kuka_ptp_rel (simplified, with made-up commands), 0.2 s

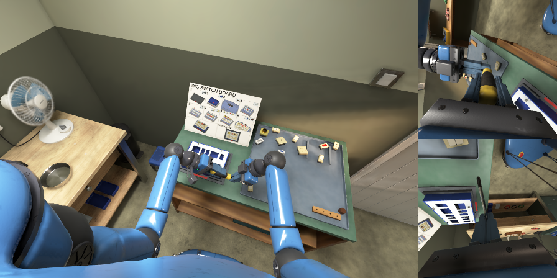R joints -10 8 92 35 -95 -80, 471 -17 175, -5 57 -82, -100 -8 0, 5. L joints 2 2 96 55 -92 9, 466 43 212, 7 -82 -57, -5 57 -82, 30. Torso joints 827. Base. Camera 103 16 945, 58 13 -80, 21 -98 0

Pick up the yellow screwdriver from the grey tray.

R: GRIP(26.1)
L: GRIP(0.3)
